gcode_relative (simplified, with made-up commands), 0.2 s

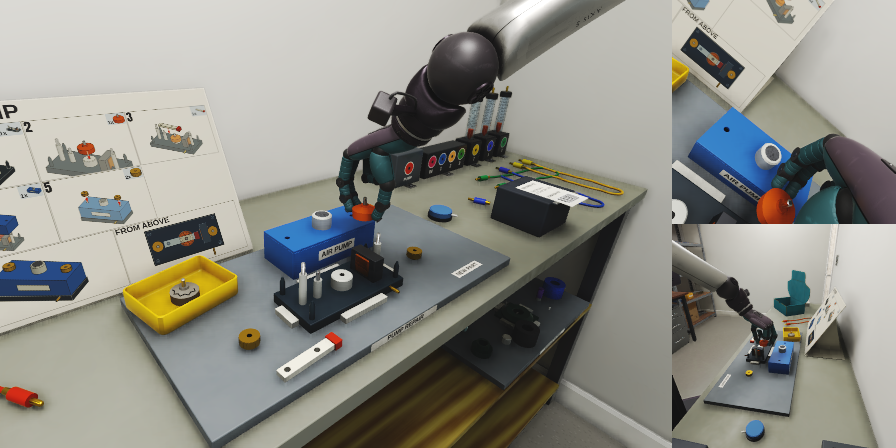R 559 159 118, 0 0 -100, 95 31 0, 32, tips 15 22 124, 24 69 126, 6 69 126, -10 40 64, -21 39 58. Camera 72 455 369, 80 -41 -45, -43 -90 5

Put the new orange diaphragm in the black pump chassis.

G91 G1 X-25.3 Y28.6 Z-13.2 A0.0 B0.0 C-1.0 S28.5
